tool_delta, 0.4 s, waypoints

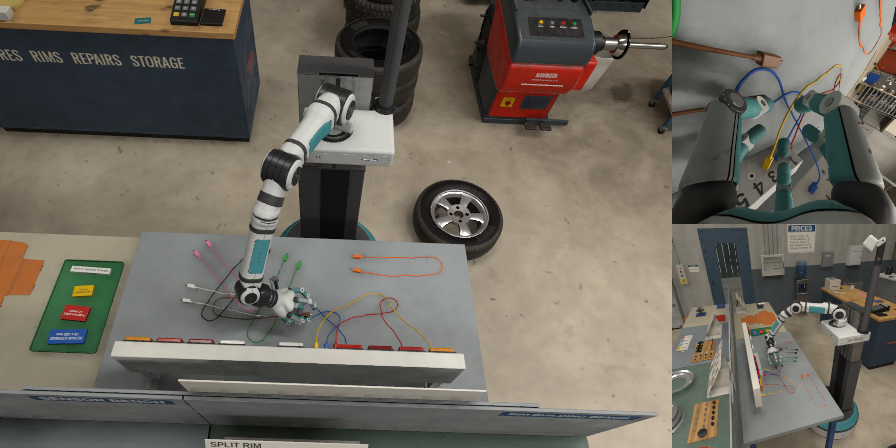R -48 1481 601, 72 70 4, 59 -58 -56, 50, tips 0 -33 147, 31 -10 146, 19 27 147, -19 26 146, -31 -10 146. Base. Camera 2393, 3 84 54, 100 -4 0

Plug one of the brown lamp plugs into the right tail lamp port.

R493483523500500500486t500507497i490503496m494491496r506491496l510503496 B500500500
